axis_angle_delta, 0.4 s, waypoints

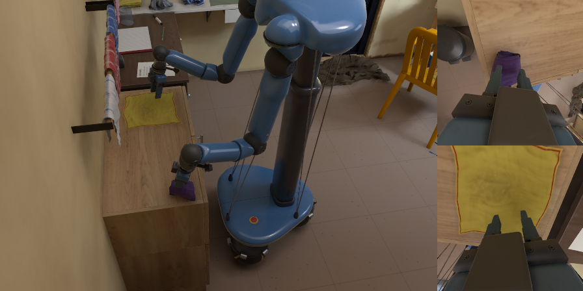R 524 -273 883, 21 3 -98, 34 -94 4, 45. L 473 314 887, 21 -30 -93, -32 -92 23, 36. Base. Camera 518 1367 2124, -13 -70 -71, -98 18 1

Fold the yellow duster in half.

right position: 0.0 0.0 0.0
left position: 4.6 -8.7 0.0; rotation: 0.61 -0.25 -0.75 25.8
base: 0.0 0.0 0.0
